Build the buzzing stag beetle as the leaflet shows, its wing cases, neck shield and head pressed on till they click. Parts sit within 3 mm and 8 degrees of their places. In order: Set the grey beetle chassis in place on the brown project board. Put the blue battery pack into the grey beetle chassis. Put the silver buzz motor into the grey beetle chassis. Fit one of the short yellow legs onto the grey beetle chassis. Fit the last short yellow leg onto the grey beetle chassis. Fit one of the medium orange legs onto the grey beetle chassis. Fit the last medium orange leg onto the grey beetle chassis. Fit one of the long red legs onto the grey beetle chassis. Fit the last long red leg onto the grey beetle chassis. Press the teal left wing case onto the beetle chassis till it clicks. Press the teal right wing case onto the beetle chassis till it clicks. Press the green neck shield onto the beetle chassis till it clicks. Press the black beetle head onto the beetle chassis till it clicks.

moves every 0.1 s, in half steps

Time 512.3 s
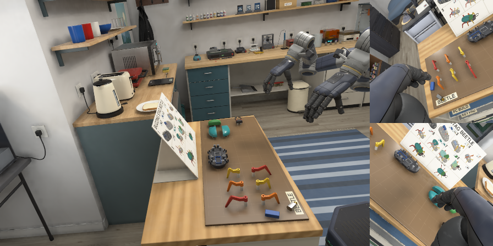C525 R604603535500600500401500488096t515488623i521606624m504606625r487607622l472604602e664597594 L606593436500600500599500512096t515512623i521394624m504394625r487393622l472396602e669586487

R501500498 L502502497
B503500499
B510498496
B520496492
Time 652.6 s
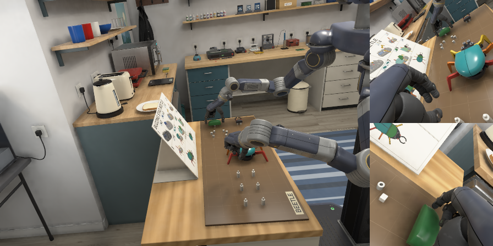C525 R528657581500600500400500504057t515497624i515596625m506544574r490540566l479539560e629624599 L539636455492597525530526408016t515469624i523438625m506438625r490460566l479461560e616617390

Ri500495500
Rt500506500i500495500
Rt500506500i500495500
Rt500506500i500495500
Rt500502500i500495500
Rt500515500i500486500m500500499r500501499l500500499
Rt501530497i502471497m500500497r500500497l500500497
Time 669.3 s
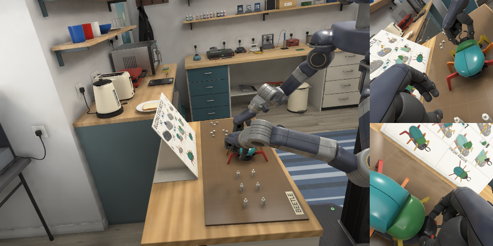C525 R554651517497600497400497507019t515523624i515569625m506545563r490542556l478542551e619632581 L539636455492597525530526408025t515473624i524433625m506433625r490460566l479461560e616617391

R503502500t500499500i500501500 Lt500523500i500477500m500477500
Rt500498500i500502500 Li500484500m500484500
R504502501t500497499i500503499
R504498501t500493500i500507500m500499503r500499502l500499501 Lt500503500
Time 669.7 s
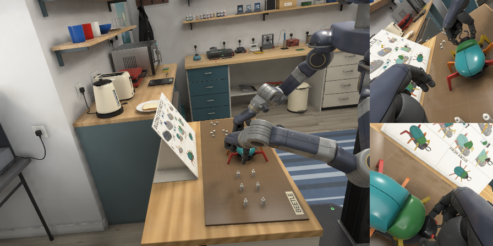C525 R555651517497600497400497507024t514520623i515573625m506545563r490542556l478542551e618632581 L539636455492597525530526408064t515493624i524414625m506414625r490460566l479461560e616617390

R502482501t500486500i500517499m500499507r500499504l500499504
R500464503i500514500m500498507l500499503
R502448501i500507500m500500506r500499506l501499505
R503438502m500500505
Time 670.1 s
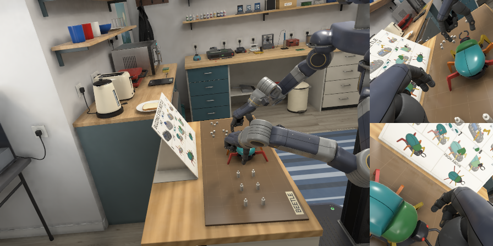C525 R554642517497600497400497507043t514507624i515587625m506543571r490540563l478540556e614629581 L539636455492597525530526408065t515494625i524413625m506413625r490460566l479461560e616617390

R506424515r500500505l500500503e455458505
R509418533t500500501r500500502l500500502e462454516
R517440562e499474533
R524470588r500500501e541500548
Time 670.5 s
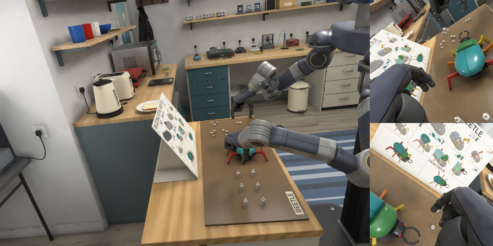C525 R557627527497600497400497507044t515507625i515587626m506543574r490540566l478540559e610623585 L539636455492597525530526408065t515494625i524413625m506413625r490460566l479461560e616617390

R527494601e567512554
R527506598499500502500l501499501e578518547
R523510583e571516533
R517510565e555510521
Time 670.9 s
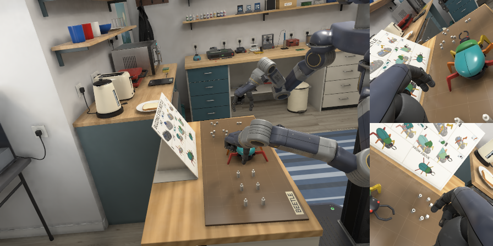C525 R562627547496600496400496507043t514507625i515587626m506543574r490540566l479539560e627627594 L539636455492597525530526408065t515494625i524413625m506413625r490460566l479461560e616617391

R511508544
R509506527
R506504515
R503502505
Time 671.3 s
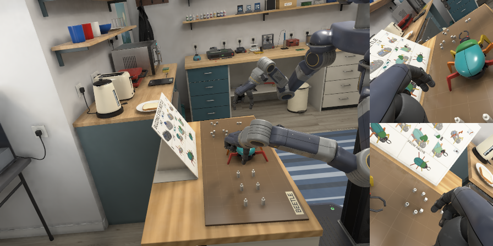C525 R563628552496600496400496507043t514507625i515587626m506543574r490540566l479539560e634629595 L539636455492597525530526408065t515494625i524413625m506413625r490460566l479461560e616617391

hold
hold
hold
hold
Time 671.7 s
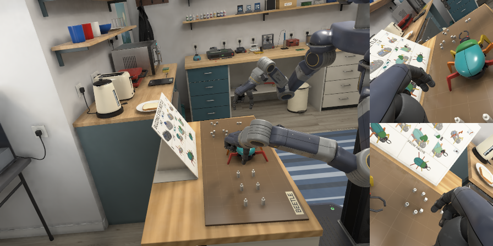C525 R563628552496600496400496507043t514507625i515587626m506543574r490540566l479539560e634629595 L539636455492597525530526408065t515494625i524413625m506413625r490460566l479461560e616617391

hold
hold
hold
hold
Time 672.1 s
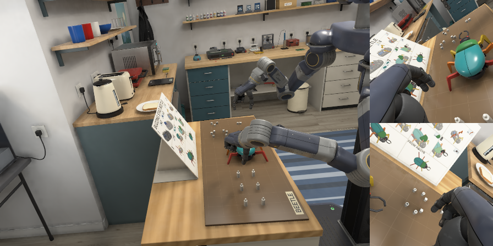C525 R563628552496600496400496507043t514507625i515587626m506543574r490540566l479539560e634629595 L539636455492597525530526408065t515494625i524413625m506413625r490460566l479461560e616617391

done
